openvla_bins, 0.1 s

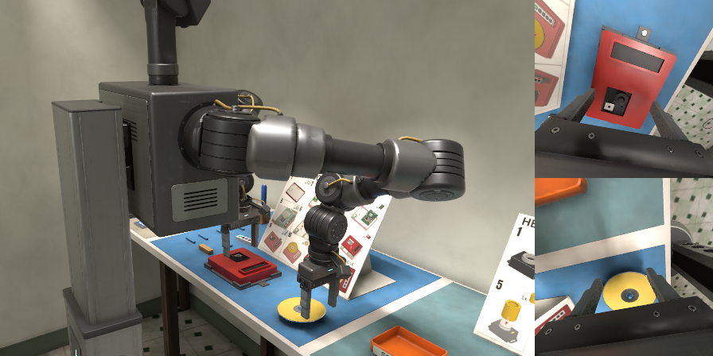R 121 301 1109, -4 96 29, -79 15 -60, 76. L -78 205 1399, -1 97 25, -73 17 -66, 96. Base. Camera 622, 1 -97 -25

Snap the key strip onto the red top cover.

128 128 128 128 128 128 176 124 124 136 128 98 120 146 128 128 128
